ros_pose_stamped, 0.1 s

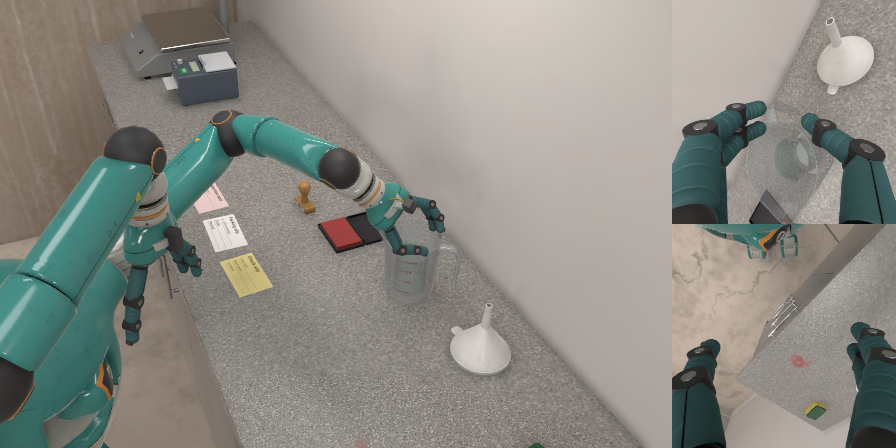R 299 56 1235, 0 0 -100, 0 100 0, 126, tips 0 -75 146, 12 74 147, -12 74 147. L 578 497 1101, 66 31 -69, -22 -80 -56, 35, tips 0 26 146, 12 -25 147, -12 -26 146. Camera 779 -524 1914, -28 74 -61, 93 36 1
right_pose: {position: {x: 0.2991, y: 0.0562, z: 1.2354}, orientation: {x: 0.000, y: -1.000, z: 0.000, w: 0.000}}
right_gripper: {position: 0.1261}
right_thumb: {thumb_x: 0.0000, thumb_y: -0.0749, thumb_z: 0.1456}
right_index: {index_x: 0.0115, index_y: 0.0736, index_z: 0.1467}
right_middle: {middle_x: -0.0115, middle_y: 0.0736, middle_z: 0.1467}
left_pose: {position: {x: 0.5783, y: 0.4972, z: 1.1007}, orientation: {x: -0.895, y: 0.206, z: -0.311, w: 0.244}}
left_gripper: {position: 0.0347}
left_thumb: {thumb_x: 0.0000, thumb_y: 0.0262, thumb_z: 0.1456}
left_index: {index_x: 0.0115, index_y: -0.0254, index_z: 0.1467}
left_middle: {middle_x: -0.0115, middle_y: -0.0257, middle_z: 0.1463}

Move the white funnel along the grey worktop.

right_pose: {position: {x: 0.2989, y: 0.0561, z: 1.2356}, orientation: {x: 0.000, y: -1.000, z: 0.000, w: 0.000}}
left_pose: {position: {x: 0.5950, y: 0.4599, z: 1.0992}, orientation: {x: -0.881, y: 0.071, z: -0.425, w: 0.195}}
left_gripper: {position: 0.0358}
left_thumb: {thumb_x: 0.0000, thumb_y: 0.0266, thumb_z: 0.1455}
left_index: {index_x: 0.0115, index_y: -0.0261, index_z: 0.1468}
left_middle: {middle_x: -0.0115, middle_y: -0.0254, middle_z: 0.1463}
